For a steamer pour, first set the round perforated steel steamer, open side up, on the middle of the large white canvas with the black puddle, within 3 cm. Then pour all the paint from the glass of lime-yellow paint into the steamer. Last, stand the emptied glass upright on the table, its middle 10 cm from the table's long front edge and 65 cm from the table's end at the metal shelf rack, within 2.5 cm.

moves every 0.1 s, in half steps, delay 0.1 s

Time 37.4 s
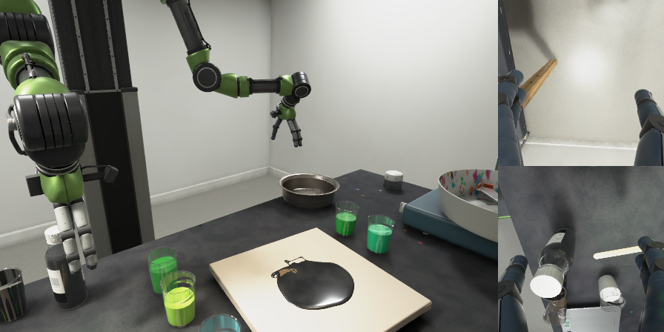C518 R422573364500600500561500421126t500425646i512574647m488574647e384486414 L535573556500600500439500579126t500575645i512426647m488426647e460509536

R496498502 L497498500
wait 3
R499498502t500501500i500499500m500499500 Lt500499500i500501500m500501500
R509496504498500499500t500509500i500491500m500491500 L501496498498496496500t500491500i500509500m500509500
R524494508495500496500t500512500i500488500m500488500 L506494495498494493500t500488500i500512500m500512500
R544488511489504494500t500511499i500489499m500489499 L516492489495486486500t500489500i500511500m500511500
R562482511484508491500t500510499i500490499m500490499 L525490484492480481500t500489500i500511500m500511500
R575474506478514486500t500511500i500489500m500489500 L534486478486472475500t500489500i500511500m500511500
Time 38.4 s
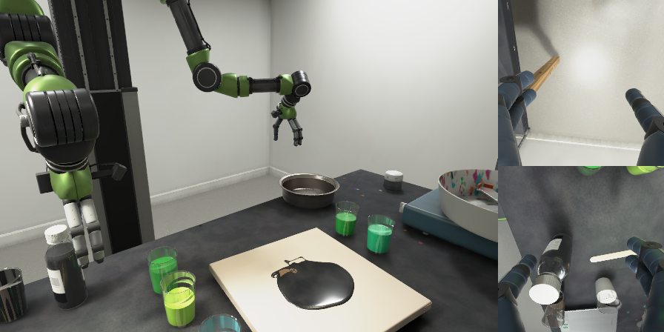C518 R427572365501600497560497420105t500438646i512560647m488560647e385487415 L536573555504600498436504576106t500562646i512439647m488439647e459509536

R580468500475520484500t500505500i500499500m500499500 L539482474484468471500t500489500i500511500m500511500
R571460488473528480500t500509501i500493501m500493501 L540478473483464470500t500489500i500511500m500511500
R562454477474534478500t500503500i500496500m500496500 L540474473481462468500t500489500i500511500m500511500
R552450471475538476500t500504500 L540470473480460470500t500489500i500511500m500511500
R543448470478540476500 L540466473480460470500t500489500i500511500m500511500
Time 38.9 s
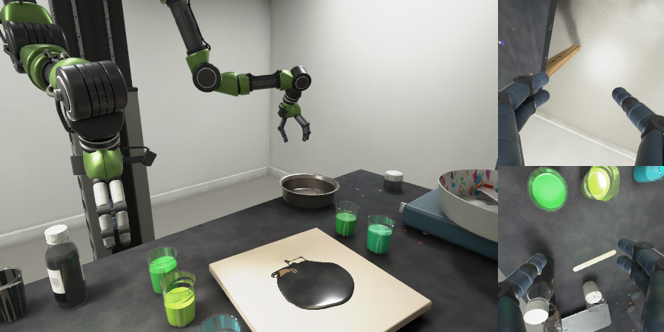C518 R442565362511597479545476414085t500449646i512551647m488551647e386490421 L545569550525597491423525559072t500545646i512456647m488456647e459509536

R536444472481542476500t500513499i500491500m500491500 L538464473479460472500t500489500i500512500m500512500
R532440474482544474500t500501500i500498500m500498500 L536462475476458475500t500497499i500502499m500502499
R530436477486544472500 L534462475475458476500t500488497i500510498m500510498
R529432482487542470500 L531460476476458479500t500498500i500501500m500501500
R525430486490542470500 L528456476474458481500t500489498i500509499m500509499
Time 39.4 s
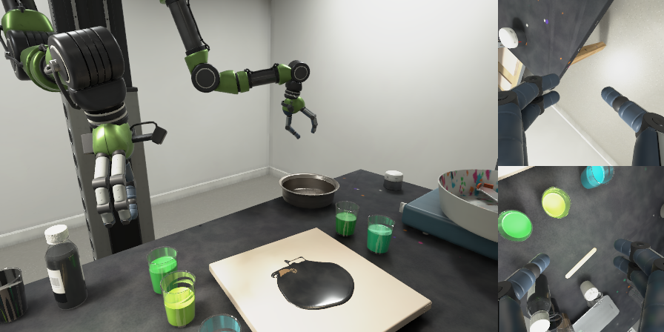C518 R450553356518591462513460409078t500452646i512547647m488547647e383494424 L554562544545589488416546530044t500531644i512469646m488469646e458510537

R523428490492542471500 L525454476473458482500t500500501i500501501m500501501
R520426493494542468500 L524452478472458484500t500494499i500505499m500505499
R518424499497542468500 L521452478471458486500t500503502i500499501m500499501
R515422504500542467500 L518450479470458487500t500503501
R514420508502540467500 L516450479468458489500
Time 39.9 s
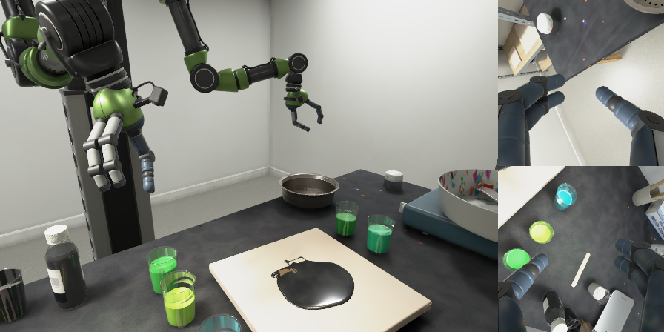C518 R456538355524584452474457413080t500451646i512548647m488548647e379498428 L560552539559580488419558492039t500528646i512472647m488472647e456510537

R510418513504538465500 L512448477467460490500i500499500m500499500
R510416517508538463500 L508446476465460494500
R508416523510536463500 L504446475464462495500
R505414526512536461500 L501444476464462498500
R502414534514532461500 L499444474462464501500
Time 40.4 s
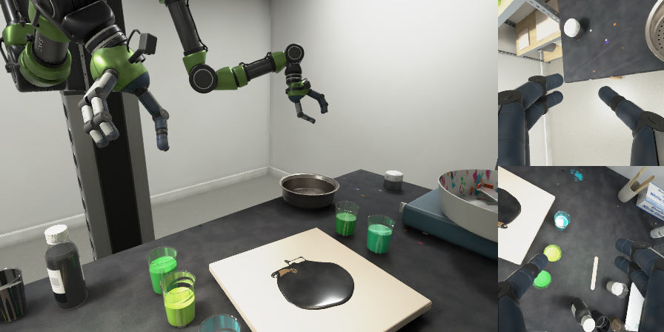C518 R458523357530580449446470421080t500451646i512548647m488548647e376500431 L562543535565575487428557461042t500530646i512471647m488471647e455510537

R501412538516530462500 L495444474460464503500
R500418540516526465500 L492444471459466504500
R498426539517524468500 L487444470460468507500
R497442530512518474500 L484442468458470509500
R495458524509512482500 L480440467458470513500
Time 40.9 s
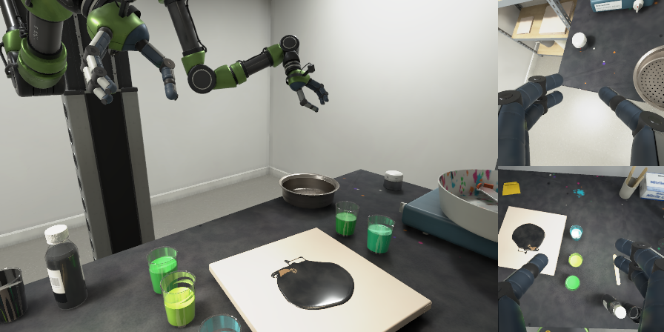C518 R459506365540577451426495433080t500451646i512548647m488548647e372504436 L561531529566573483441538429042t500530646i512471647m488471647e454511538

R498474513506506489500 L476438465456474515500
R497486508 L472438464455476516500
L466436462456478519500
L462436461456480522500
L456434459455484524500
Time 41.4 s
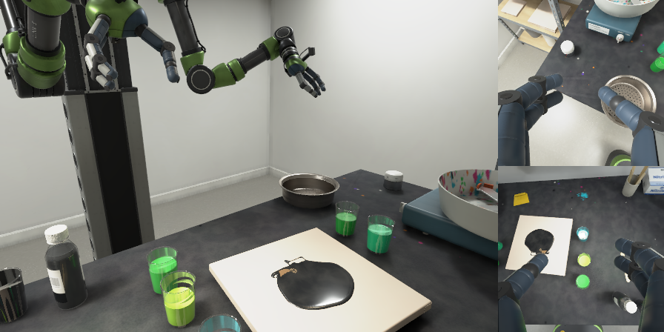C518 R459503367542577451424500435080t500451646i512548647m488548647e371504436 L557520522562574474451511413042t500530646i512471647m488471647e453511538

L451434458456488525500
L450436460459490524500
L454444465465494524500
L462454471471496518500
L473468480480498513500
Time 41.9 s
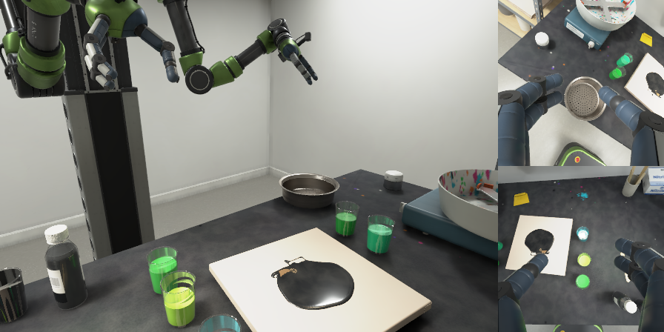C518 R459503367542577451424500435080t500451646i512548647m488548647e371504436 L548508514553574458459479411042t500530646i512471647m488471647e451511538

L481480488
L489490494493500502500
hold
hold
L497496500500500500500
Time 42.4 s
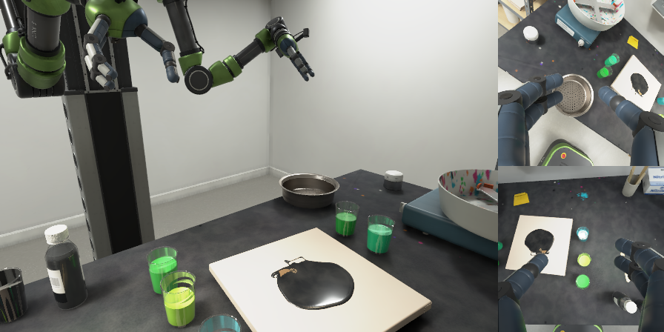C518 R459503367542577451424500435080t500451646i512548647m488548647e371504436 L545505511550573453461471413042t500530646i512471647m488471647e451511538

hold
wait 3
R494498501 L494498501
L493496502
hold
R494498501
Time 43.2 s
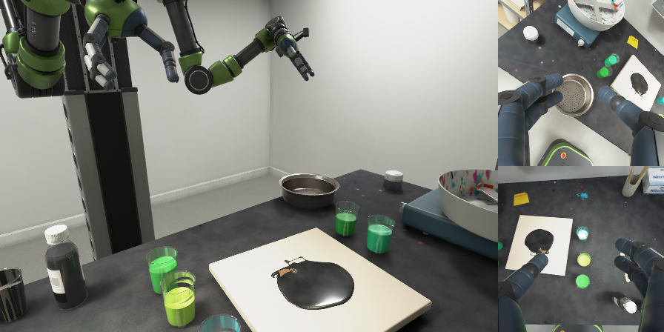C518 R459503367542577451424500435080t500451646i512548647m488548647e371504436 L545505511550573454461471413042t500530646i512471647m488471647e451511538

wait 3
R497500500 L497500500
R497506500e500508500 L497506500e500508500
R497516500e500518500 L497516500e500518500
R497528500e500530500 L497528500e500530500
R497538500e500542500 L497538500e500542500
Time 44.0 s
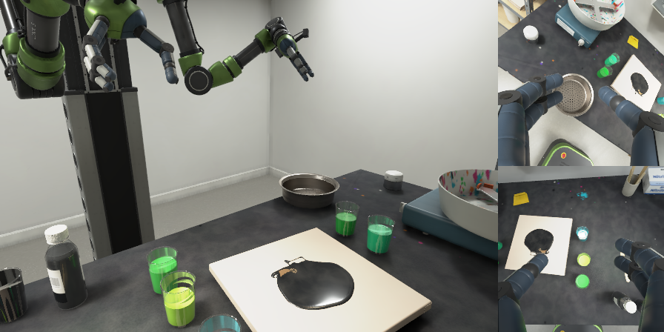C518 R459504367542577451424500435080t500451646i512548647m488548647e371505437 L545506511550573454461471413042t500530646i512471647m488471647e450512538

R497550500e500550500 L497548500e500550500
R497560500e499556502 L497558500e498556499
R497566500e498560503 L497566500e496558499
R497566500e498560503 L497566500e496558499
R496562502e499558502 L497560500e498558499
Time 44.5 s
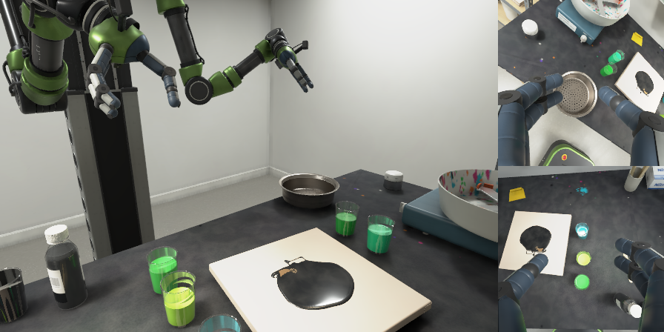C518 R459514367542577451424500435080t500451646i512548647m488548647e371515437 L545516511550573454461471413042t500530646i512471647m488471647e450522538

R496558502e499558502 L496556502e498558499
R497556500e500558500 L496556502e500558500
R497556500e500558500 L497558500e500558500
R497554500e501556498 L497554500e500558500
R497552500e501556498 L497552500e503556500
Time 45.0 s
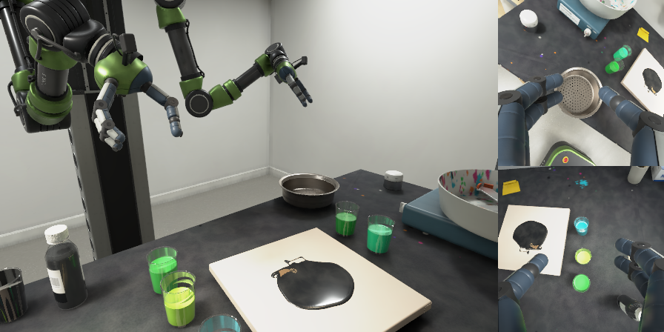C518 R459527367542577451424500435080t500451646i512548647m488548647e371529437 L545530511550573454461471413042t500530646i512471647m488471647e450536538

R497554500e500556500 L497554500e500556500
R497554500e500556500 L497554500e500556500
R497554500e500556500 L497552500e500556500
R497556500e500556500 L497554500e500556500
R497554500e500556500 L497552500e500556500
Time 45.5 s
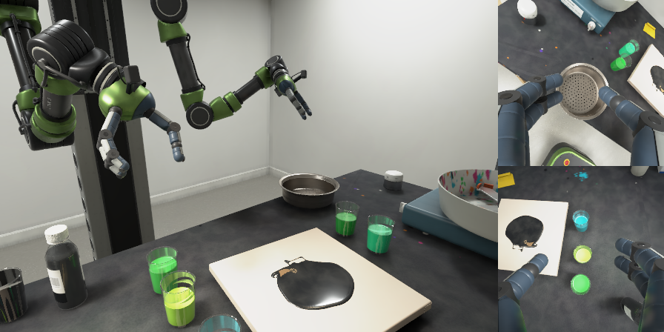C518 R459537367542577451424500435080t500451646i512548647m488548647e371537437 L545540511550573454461471413042t500530646i512471647m488471647e450544538

R497552500e501556498 L497552500e500556500
R497554500e500556500 L497554500e500556500
R497554500e500556500 L497554500e500556500
R497552500e500556500 L497552500e500556500
R497552500e500556500 L497552500e500556500
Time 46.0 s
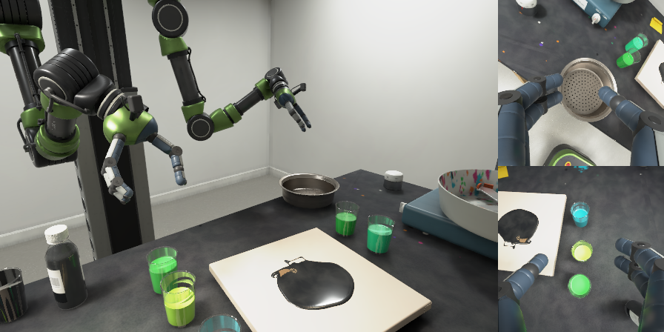C518 R459548367542577451424500435080t500451646i512548647m488548647e371548437 L545551511550573454461471413042t500530646i512471647m488471647e450555538

R497554500e500556500 L497554500e500556500
R497554500e500556500 L497554500e500556500
R497556500e500556500 L497556500e500556500
R497554500e500556500 L497552500e500556500
R497554500e500556500 L497552500e500556500
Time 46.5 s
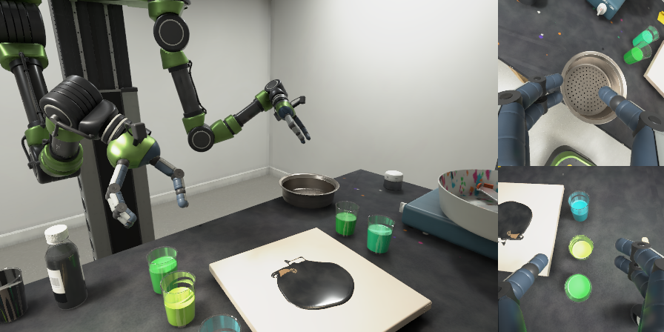C518 R459559367542577451424500435080t500451646i512548647m488548647e371559437 L545562511550573454461471413042t500530646i512471647m488471647e450566538

R497552500e500556500 L497552500e502556501
R497548500e501556498 L497548500e503556500
R497540500e504552495 L497540500e507554500
R497530500e502540497 L497530500e506542502
R497518500e501526498 L499518502e504526501
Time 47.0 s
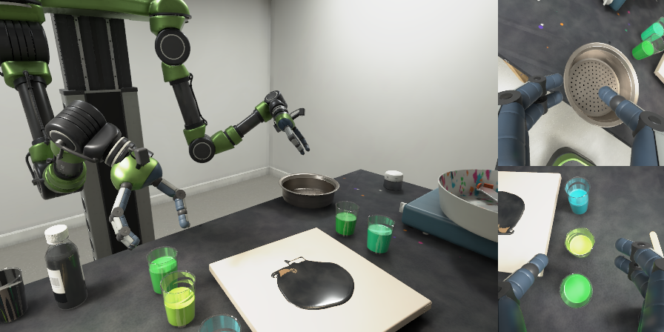C518 R459569367542577451424500435080t500451646i512548647m488548647e371570437 L545572511550573454461471413042t500530646i512471647m488471647e450577538

hold
hold
hold
L497500500
L498506499
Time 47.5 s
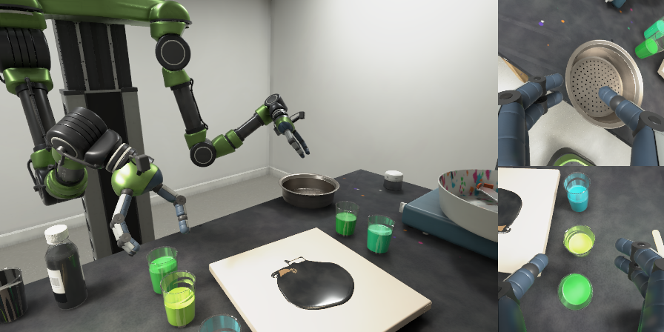C518 R459571367542577451424500435080t500451646i512548647m488548647e371573436 L545574511550573454461471413042t500530646i512471647m488471647e451581538

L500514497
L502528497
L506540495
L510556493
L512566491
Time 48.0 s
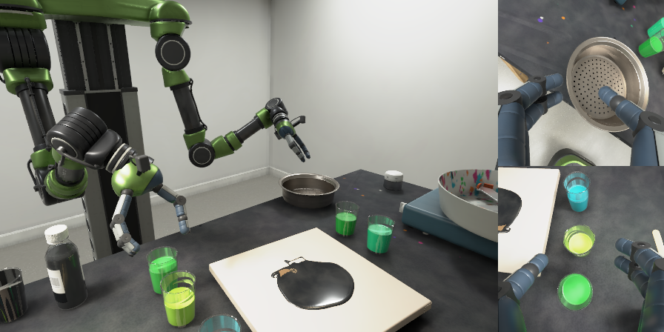C518 R459572367542577451424500435080t500451646i512548647m488548647e371573436 L546580511550573454461471413042t500530646i512471647m488471647e449581537

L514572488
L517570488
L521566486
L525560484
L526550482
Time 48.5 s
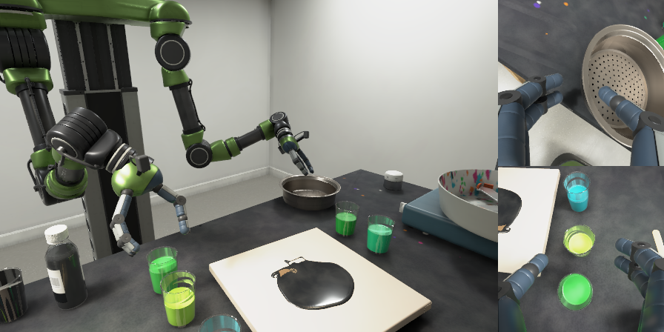C518 R459572367542577451424500435080t500451646i512548647m488548647e371573436 L551593508550573453461471413042t500530645i512471647m488471647e448581537

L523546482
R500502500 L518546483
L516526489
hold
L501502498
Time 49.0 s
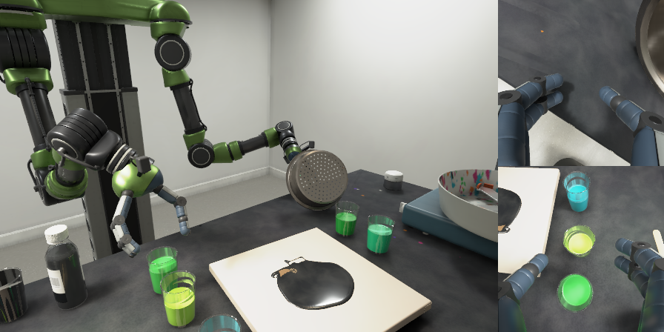C518 R459572367542577451424500435080t500451646i512548647m488548647e371573436 L555600505550573453461471413042t500530646i512471647m488471647e450581536

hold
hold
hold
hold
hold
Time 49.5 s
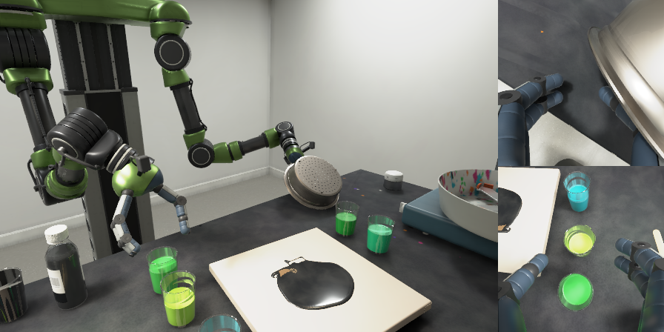C518 R459572367542577451424500435080t500451646i512548647m488548647e371573436 L555601505550573454461471413042t500530646i512471647m488471647e450581536

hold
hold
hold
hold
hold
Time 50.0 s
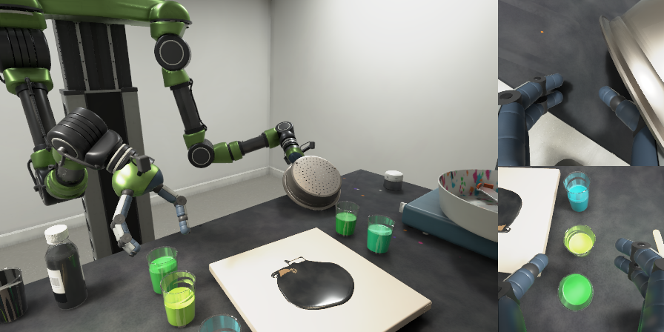C518 R459572367542577451424500435080t500451646i512548647m488548647e371573436 L555601505550573454461471413042t500530646i512471647m488471647e450581536

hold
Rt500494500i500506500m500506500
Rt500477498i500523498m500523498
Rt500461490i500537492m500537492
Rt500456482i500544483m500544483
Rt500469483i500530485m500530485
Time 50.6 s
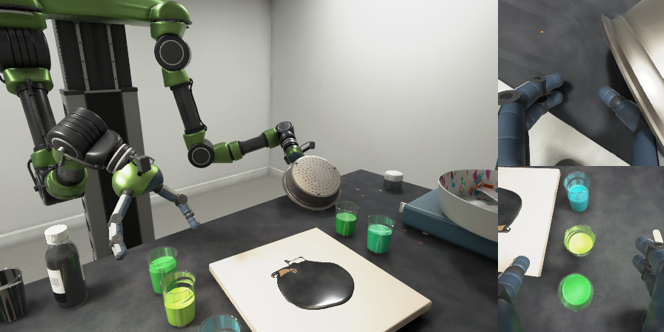C518 R459572367542577451424500435126t500421641i512576643m488576643e371573436 L555601505550573454461471413042t500530646i512471647m488471647e450581536

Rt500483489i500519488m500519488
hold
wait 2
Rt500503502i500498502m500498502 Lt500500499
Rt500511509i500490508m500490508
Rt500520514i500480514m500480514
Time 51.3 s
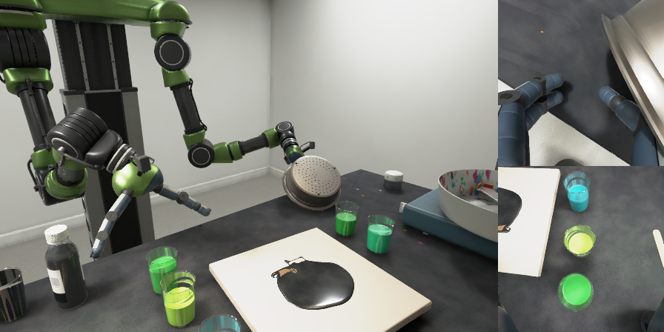C518 R459572367542577451424500435126t500397627i512602629m488602629e371573436 L555601505550573454461471413042t500530645i512471647m488471647e450581536

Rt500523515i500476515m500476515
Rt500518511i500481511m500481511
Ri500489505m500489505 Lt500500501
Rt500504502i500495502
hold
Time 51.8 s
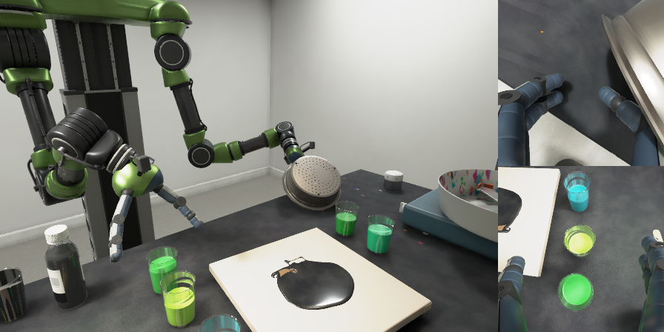C518 R459572367542577451424500435126t500424645i512575646m488575646e371573436 L555601505550573454461471413042t500530645i512471647m488471647e450581536

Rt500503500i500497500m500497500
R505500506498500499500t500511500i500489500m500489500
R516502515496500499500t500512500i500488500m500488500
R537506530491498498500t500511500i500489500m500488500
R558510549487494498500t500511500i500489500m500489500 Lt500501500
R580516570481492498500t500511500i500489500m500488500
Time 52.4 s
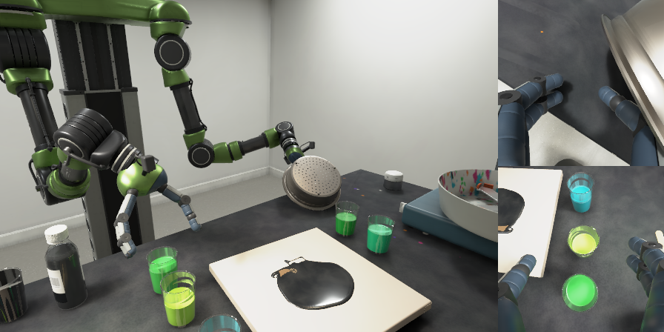C518 R462572370542575450425498434104t500439646i512560647m488559647e372574439 L555601505550573454461471413042t500530646i512471647m488471647e450581536

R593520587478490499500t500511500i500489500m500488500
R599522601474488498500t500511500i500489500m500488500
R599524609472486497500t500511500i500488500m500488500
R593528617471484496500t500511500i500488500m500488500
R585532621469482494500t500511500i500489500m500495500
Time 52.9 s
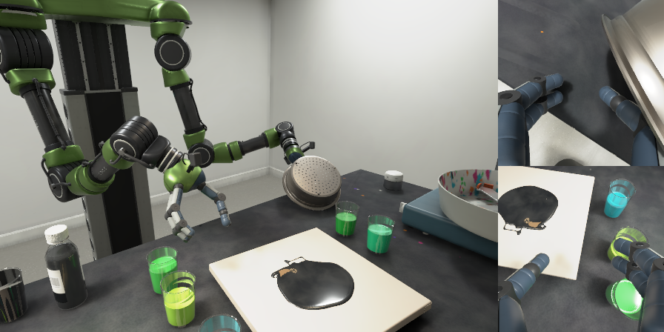C518 R479576385546567442429489431072t500454646i512544647m488543647e375575446 L555601505550573454461471413042t500531646i512471647m488471647e450581536

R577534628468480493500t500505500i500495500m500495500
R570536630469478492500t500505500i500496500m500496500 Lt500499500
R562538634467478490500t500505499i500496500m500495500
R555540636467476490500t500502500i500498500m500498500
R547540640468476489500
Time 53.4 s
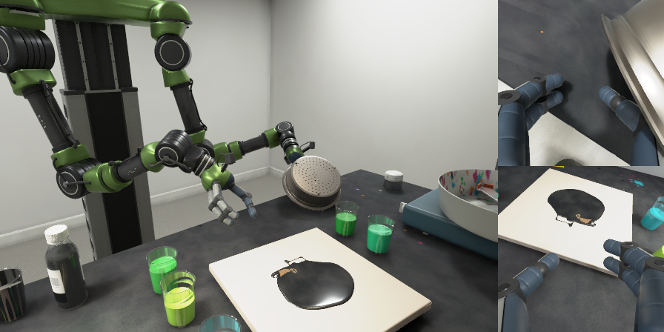C518 R495583409556552436437476426051t500466646i512534647m488534647e375577457 L555601505550573454461471413042t500530646i512471647m488471647e450581536

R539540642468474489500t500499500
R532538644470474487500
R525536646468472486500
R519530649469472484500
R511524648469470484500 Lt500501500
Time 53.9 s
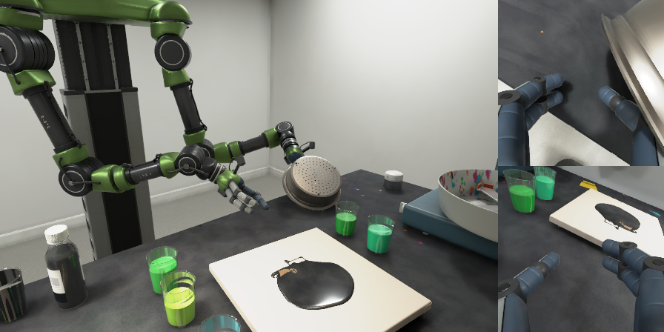C518 R505591440572531438449463423050t500466646i512533647m488533647e370579466 L555601505550573454461471413042t500530646i512471647m488471647e450581536

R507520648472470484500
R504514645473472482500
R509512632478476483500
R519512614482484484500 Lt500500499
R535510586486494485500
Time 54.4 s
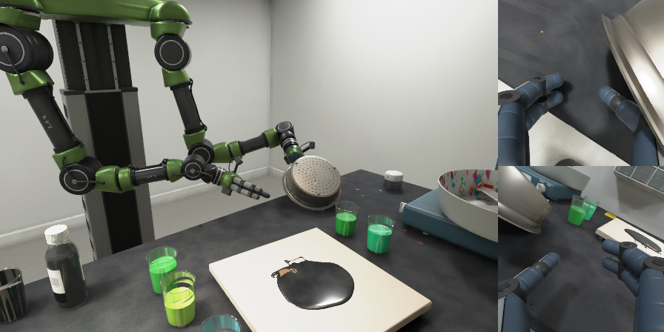C518 R507594466584513447458454422050t500466646i512533647m488533647e367580470 L555601505550573454461471413042t500530646i512471647m488471647e450581536

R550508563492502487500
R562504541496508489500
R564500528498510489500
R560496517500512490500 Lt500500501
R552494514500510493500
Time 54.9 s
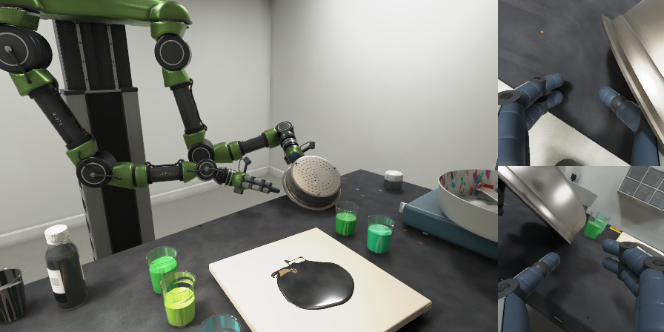C518 R517596479584503445453453426050t500466646i512533647m488533647e378576475 L555601505550573454461471413042t500530645i512471647m488471647e450581536

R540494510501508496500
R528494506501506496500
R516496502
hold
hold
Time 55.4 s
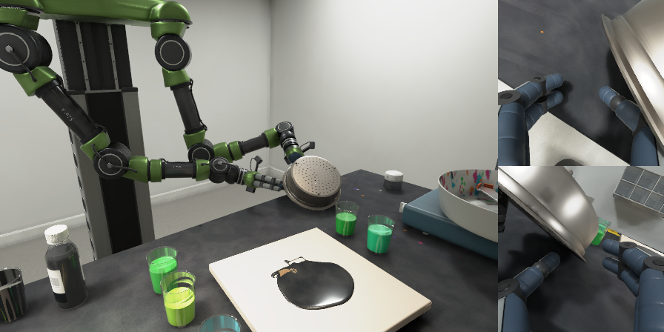C518 R525595480580499441447455428050t500466646i512533647m488533647e389570479 L555601505550573454461471413042t500530646i512471647m488471647e449581536

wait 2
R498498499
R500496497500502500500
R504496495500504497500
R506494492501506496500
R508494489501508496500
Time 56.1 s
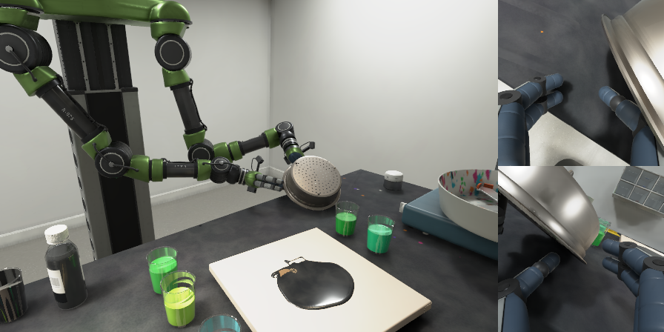C518 R526595480580499440446455429050t500466646i512533647m488533647e390570479 L555601505550573454461471413042t500530646i512471647m488471647e449581536

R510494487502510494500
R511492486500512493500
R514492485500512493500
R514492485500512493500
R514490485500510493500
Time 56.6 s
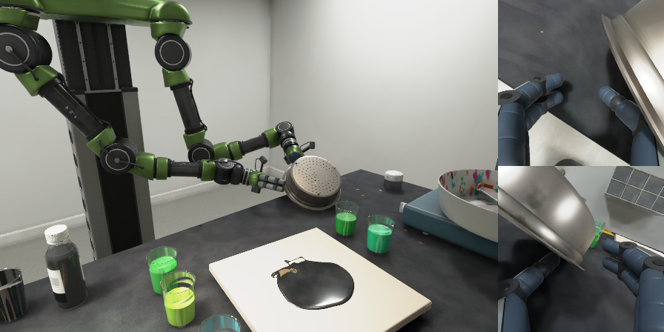C518 R528594477576496435439458432050t500466646i512533647m488533647e394567480 L555601505550573454461471413042t500530646i512471647m488471647e449581536

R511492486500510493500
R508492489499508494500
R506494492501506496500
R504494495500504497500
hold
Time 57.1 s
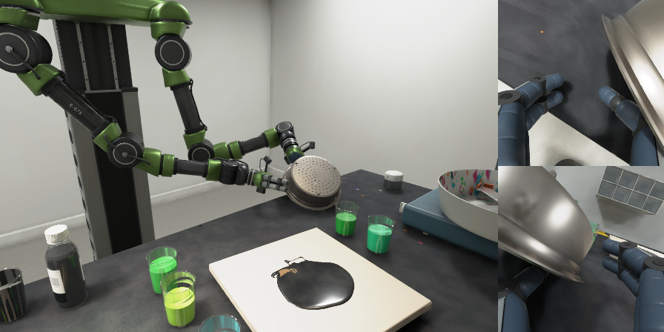C518 R531593475571493430434461436050t500466646i512533647m488533647e400562482 L555601505550573454461471413042t500530646i512471647m488471647e449581536

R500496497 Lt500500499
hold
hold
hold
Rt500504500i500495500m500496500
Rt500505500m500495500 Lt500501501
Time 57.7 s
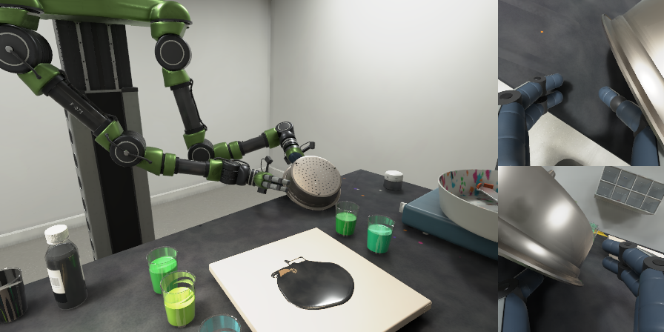C518 R531593474570493429433461437050t500466646i512533647m488533647e401562482 L555601505550573454461471413042t500530645i512471647m488471647e449581536

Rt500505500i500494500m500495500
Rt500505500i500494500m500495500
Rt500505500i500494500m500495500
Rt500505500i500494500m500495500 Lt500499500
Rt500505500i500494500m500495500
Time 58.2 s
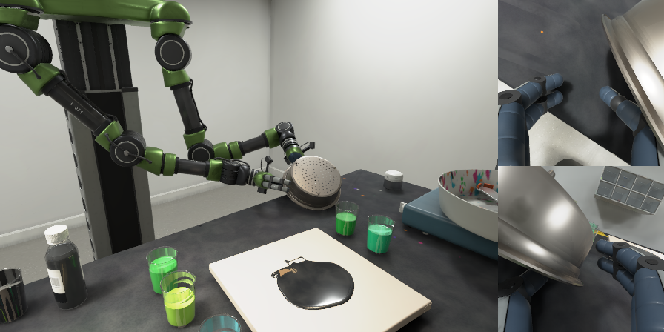C518 R531593474570493429433461437034t500474646i512524647m488525647e401562482 L555601505550573454461471413043t500531646i512471647m488471647e449581536

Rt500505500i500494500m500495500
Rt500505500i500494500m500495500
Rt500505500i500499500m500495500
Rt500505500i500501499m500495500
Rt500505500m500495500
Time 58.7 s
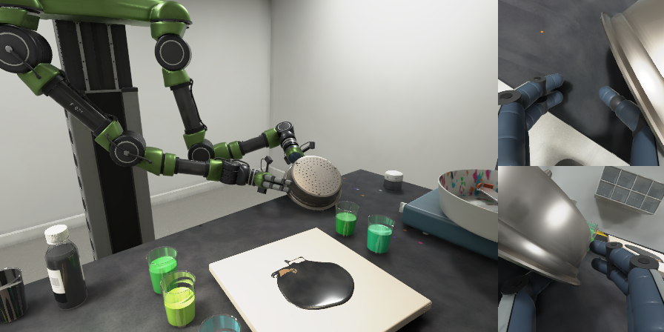C518 R531592474570493429433461437020t500481646i512519647m488518647e401562482 L555601505550573453461471413042t500530646i512471647m488471647e449581536

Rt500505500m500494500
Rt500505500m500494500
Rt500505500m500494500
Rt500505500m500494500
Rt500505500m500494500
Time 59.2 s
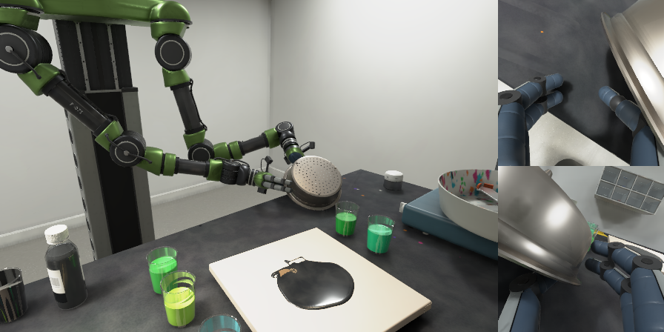C518 R531593474570493429433461437009t500489646i512520646m488510647e401562482 L555601505550573454461471413042t500530646i512471647m488471647e449581536

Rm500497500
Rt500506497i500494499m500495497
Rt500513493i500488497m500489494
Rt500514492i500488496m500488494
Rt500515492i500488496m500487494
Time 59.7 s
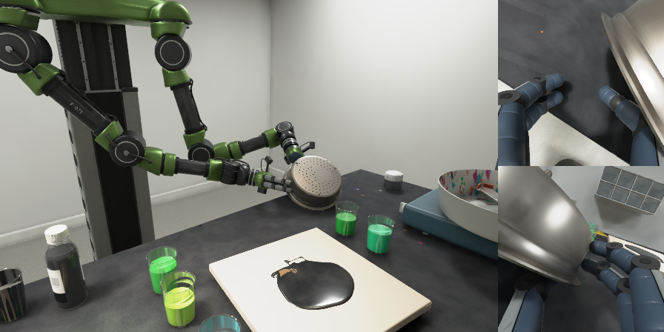C518 R532592474570493429433461437000t500494644i512517646m488506646e401561482 L555601505550573453461471413042t500530646i512471647m488471647e449581536

Rt500517490i500486495m500485493
Rt500519489i500484494m500483492
Rt500521487i500483493m500482491
R496498502500500500500t500522486i500482492m500481490
hold
Lt500501499
hold
L499496502
L498496506
L499496514
L501496528t500500501
